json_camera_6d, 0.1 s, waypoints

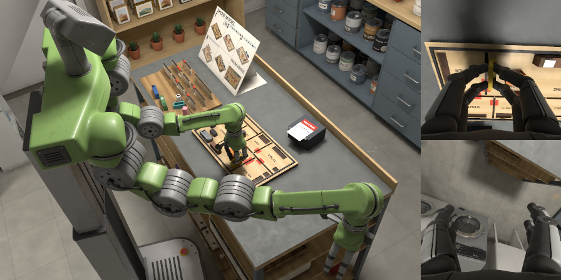R 371 308 1111, 10 67 73, 60 -62 50, 126, tips 18 -74 147, 18 74 147, -18 74 147, -18 -74 147. L 108 75 1679, 10 68 73, -53 -58 62, 4, tips 18 9 146, 18 -10 147, -18 -11 146, -18 9 146. Base. Camera 1353, -10 -68 -73
{"right": {"position": [0.371, 0.308, 1.111], "rotation": [-0.791, -0.394, 0.468, 0.605, -0.624, 0.495], "gripper": 0.126, "thumb": [0.018, -0.074, 0.147], "index": [0.018, 0.074, 0.147], "middle": [-0.018, 0.074, 0.147], "ring": [-0.018, -0.074, 0.147]}, "left": {"position": [0.108, 0.075, 1.679], "rotation": [-0.844, 0.443, -0.303, -0.528, -0.583, 0.618], "gripper": 0.004, "thumb": [0.018, 0.009, 0.146], "index": [0.018, -0.010, 0.147], "middle": [-0.018, -0.011, 0.146], "ring": [-0.018, 0.009, 0.146]}, "base": [0.000, 0.000, 0.000]}

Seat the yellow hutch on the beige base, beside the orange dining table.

{"right": {"position": [0.372, 0.307, 1.112], "rotation": [-0.795, -0.386, 0.468, 0.598, -0.625, 0.501], "gripper": 0.126, "thumb": [0.018, -0.074, 0.147], "index": [0.018, 0.074, 0.147], "middle": [-0.018, 0.074, 0.147], "ring": [-0.018, -0.074, 0.147]}, "left": {"position": [0.108, 0.075, 1.679], "rotation": [-0.843, 0.443, -0.304, -0.528, -0.583, 0.617], "gripper": 0.011, "thumb": [0.018, 0.014, 0.147], "index": [0.018, -0.013, 0.147], "middle": [-0.018, -0.013, 0.146], "ring": [-0.018, 0.014, 0.147]}, "base": [0.000, 0.000, 0.000]}
